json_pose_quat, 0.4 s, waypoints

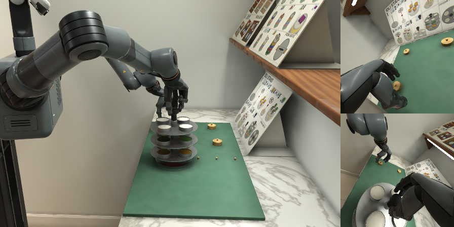R 538 -29 215, -1 0 -100, 59 81 0, 40, tips 17 19 124, 26 75 125, 6 75 125, -13 40 67. L 555 265 102, 0 0 -100, -87 -50 0, 56, tips 17 -10 124, 27 -82 125, 6 -83 124, -13 -41 66. Base. Camera 344 -1139 561, 15 94 -31, 99 -16 0
{"right": {"position": [0.538, -0.029, 0.215], "rotation": [0.005, -0.309, -0.951, 0.000], "gripper": 0.040, "thumb": [0.017, 0.019, 0.124], "index": [0.026, 0.075, 0.125], "middle": [0.006, 0.075, 0.125], "ring": [-0.013, 0.040, 0.067]}, "left": {"position": [0.555, 0.265, 0.102], "rotation": [0.002, 0.866, -0.500, 0.000], "gripper": 0.056, "thumb": [0.017, -0.010, 0.124], "index": [0.027, -0.082, 0.125], "middle": [0.006, -0.083, 0.124], "ring": [-0.013, -0.041, 0.066]}, "base": [0.000, 0.000, 0.000]}

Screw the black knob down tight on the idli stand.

{"right": {"position": [0.539, -0.032, 0.215], "rotation": [0.003, 0.038, -0.999, -0.002], "thumb": [0.016, 0.018, 0.124]}, "left": {"position": [0.556, 0.264, 0.101], "rotation": [0.002, 0.866, -0.500, -0.001], "thumb": [0.017, -0.010, 0.123], "index": [0.026, -0.082, 0.125], "middle": [0.006, -0.083, 0.125]}}
